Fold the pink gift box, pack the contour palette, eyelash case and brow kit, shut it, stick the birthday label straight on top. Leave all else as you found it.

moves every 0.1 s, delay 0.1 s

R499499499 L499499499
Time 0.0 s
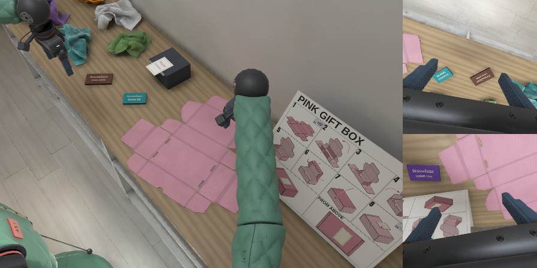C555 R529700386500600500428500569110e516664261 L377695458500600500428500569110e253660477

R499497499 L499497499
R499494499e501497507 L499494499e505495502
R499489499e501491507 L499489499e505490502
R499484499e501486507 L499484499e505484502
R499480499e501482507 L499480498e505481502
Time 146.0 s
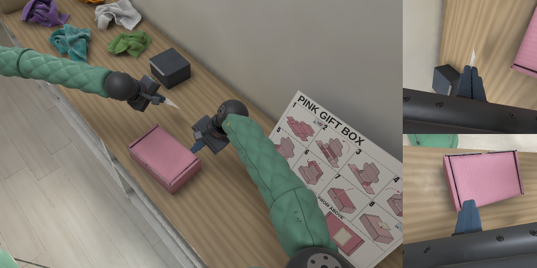C555 R492724390448585501434459563000e543638270 L465716436547577544444564448000e319680450

L506502443500498500500
L506502442500498500500
L506501444499498500500
L506500449500498500500
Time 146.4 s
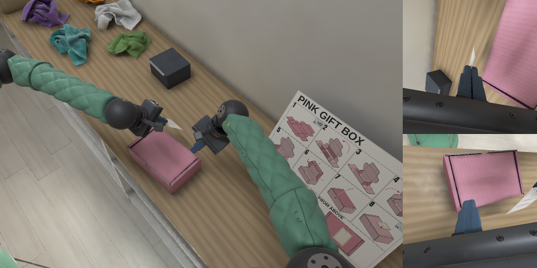C555 R492724390448585501434459563000e543637270 L468717411545576546446564446000e333686447

L504501459
L502500476
L499499490
hold
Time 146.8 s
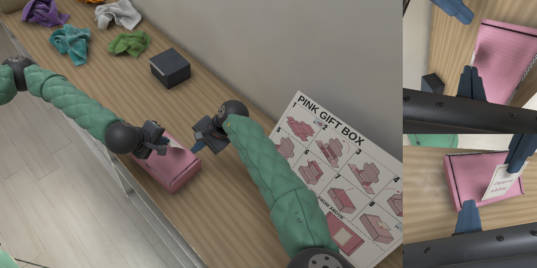C555 R492724390448585501434459563000e543637271 L470718395545576547447565445000e345690443

hold
hold
hold
hold
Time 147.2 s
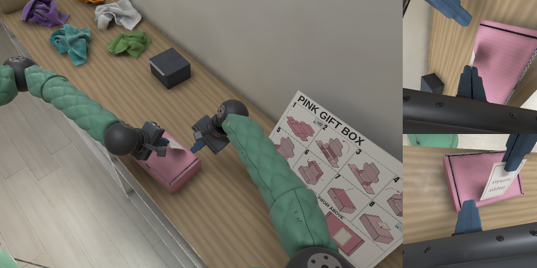C555 R492724390448585501434459563000e543637270 L470718394545576547447564445000e346690443

hold
L498498501
hold
hold
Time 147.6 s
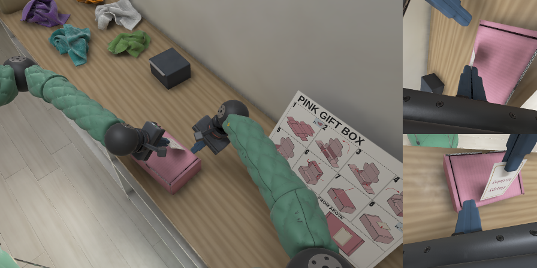C555 R492724390448585501434459563000e543637270 L470718394544576547447564445000e346690443

hold
hold
L497504499
L496510498
L496513498
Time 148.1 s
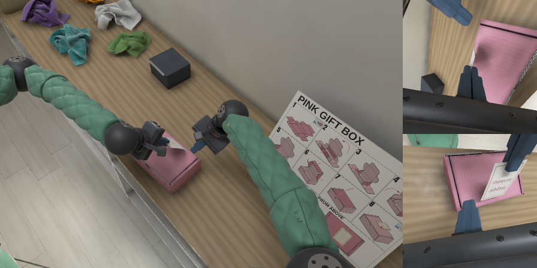C555 R492724390448585501434459563000e543637270 L470718394545576547447564445000e345690443

R496499501 L496513497
R488503505 L493513494
R478507510 L490513490
R473510512 L490512491
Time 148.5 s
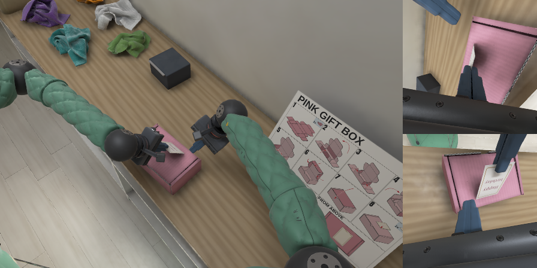C555 R490724391448585501434459563000e543638272 L468724393544577547447564445000e344693442

R473511512 L492511493
R474514511e493511526 L494511495499501500500
R475516510e492511528 L495511495
R477519508e493513526 L496512496500500500500
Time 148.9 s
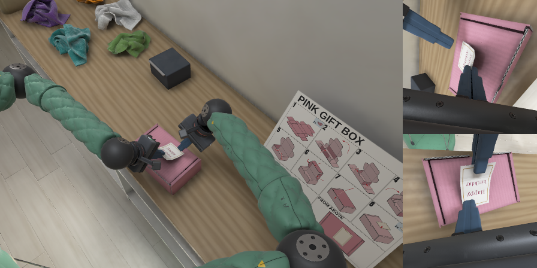C555 R480730396448585501434459563000e541641280 L465730390545577546447564445000e342697441

R481520506500500500500 L496512496
R488518502 L496511497
R495512500 L497507498500500500510
R498506499 L499502500500500500509
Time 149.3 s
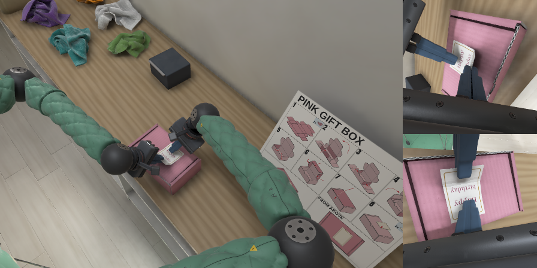C555 R472738399448585500434459563000e539644286 L464735389545577546447564445000e341700440

L501497501500500500516
L502495502
L501496502
L496498497
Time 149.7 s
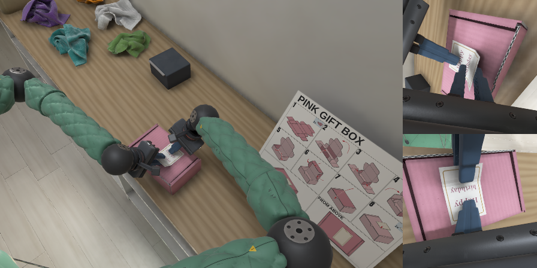C555 R472739399448585501434459563000e539645287 L465735389545577546447564445016e341699440

L490500491
L487501488
L488501488
L492500493
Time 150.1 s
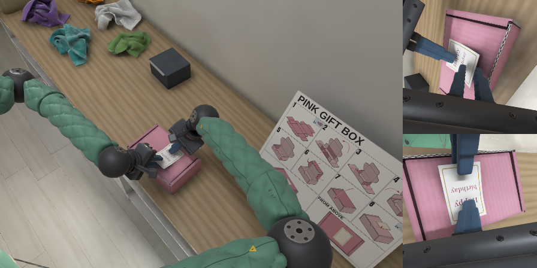C555 R472739399448585501434459563000e539645287 L462736386545577546447564445016e340700440

hold
hold
hold
L486488511500500500540
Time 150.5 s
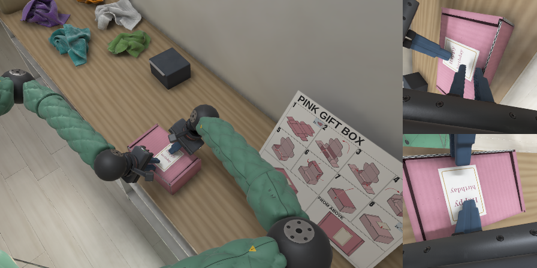C555 R472739399448585501434459563000e539645287 L460736385545577546447564445016e340701440

R498502499 L473479524500501500540
R498497500 L464479532498503503536
R498492500500500498513 L462485533496507507500
R500493500500501490500 L463489532494510511500
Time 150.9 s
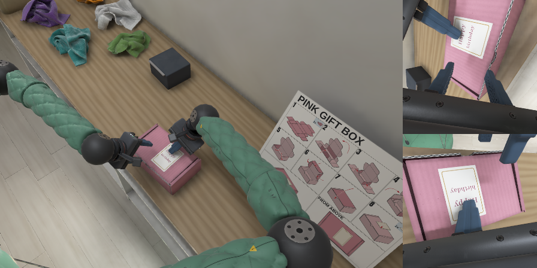C555 R472739399448585500434459564000e539645287 L450730395544579543443561445056e327695444

R502496500499502480500e491466522 L464491532492513514500
R502499501499503475500e485458533 L465491534491514516500
R503499501499504474500 L467492537491514515500
R504499500499504474500 L470492540491514515500
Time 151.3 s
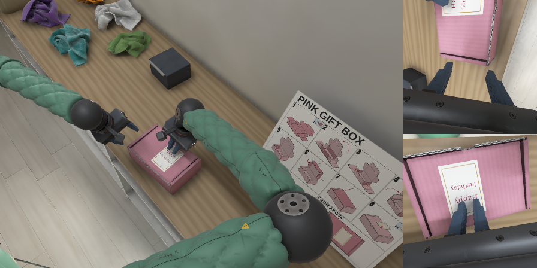C555 R473738399473596501428479566013e536632293 L435726409533591527423542452060e306682449

R504499500499503476500 L472492541492514516500
R503501500499502485500 L475492540492514516500
R502504499 L475493539492514515500
R502508497 L475492540492514515500e492482502
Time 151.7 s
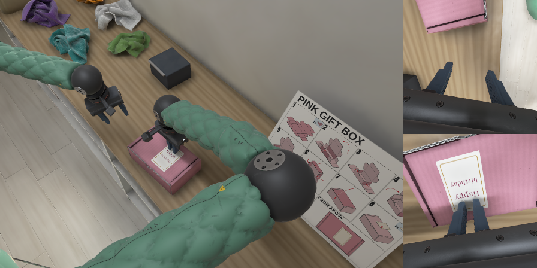C555 R474739400500600500428500569013e529618304 L423724427516598510408518466060e293670450

R501507497 L477491537492513515500
R500499498e497503507 L485492523495508510500
R498493497 L494497507
R488493488
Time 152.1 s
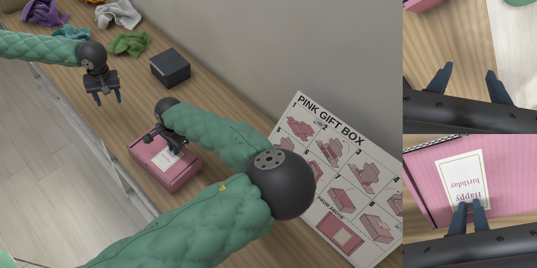C555 R475740400500600500428500569013e528619305 L416721439500600499402500480060e290664451

R480498478 L499499498
R485505482
R494508492
R499501498500500500500 L501499499500501500500
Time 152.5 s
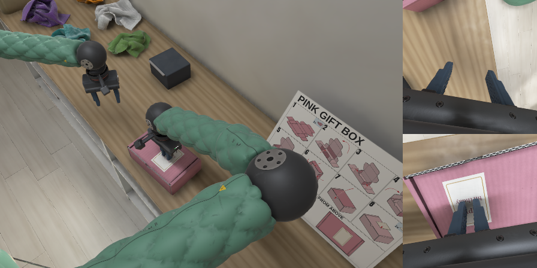C555 R469740394500600500428500569013e528617304 L415721439500600500402500480060e289664451

R499492497
R490492487
R481497478e498498502
R484502482
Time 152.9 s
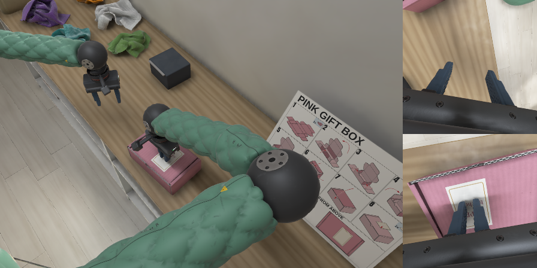C555 R466739391500600500428500569013e529617303 L416722440500600499402500480060e289664451

R494504493
R500506498
R501505499
R500497499
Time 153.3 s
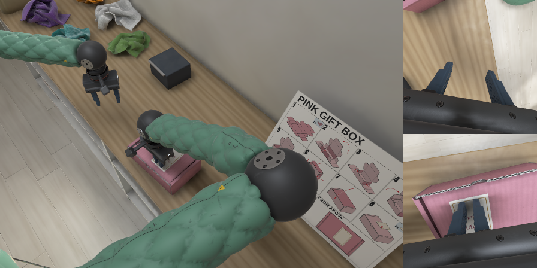C555 R463741388500600500428500569013e528616304 L415721440500600499402500480060e289664451

R500491499
R500490499 L500498498
hold
hold
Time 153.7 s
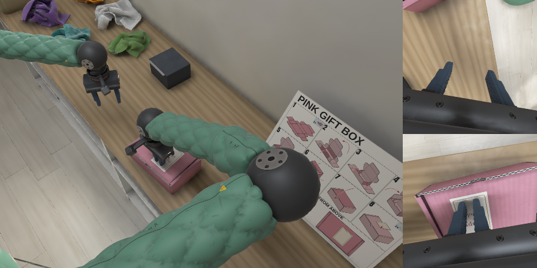C555 R463739388500600500428500569013e528615303 L416721440500600499402500480060e289664451

hold
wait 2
L501499498
hold
L501499498
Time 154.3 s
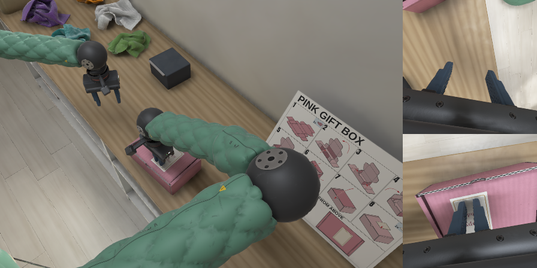C555 R463739388500600500428500569013e528615303 L416721439500600499402500480060e290664451

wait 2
L500498498
R501488498502500501540
R503469497504500504540
R509458491505500506540e513489466
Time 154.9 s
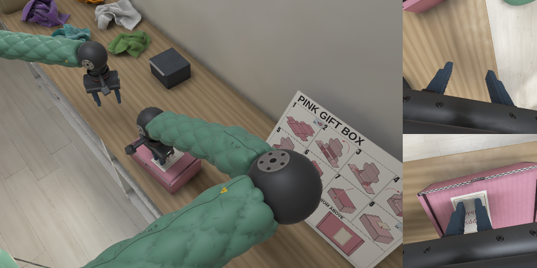C555 R463736388499600502428498569029e529615302 L416722439500600499402500480060e290664451

R517459483506500507520e517491454
R525467477507500507500
R532477473506500507500
R533484472506500506500
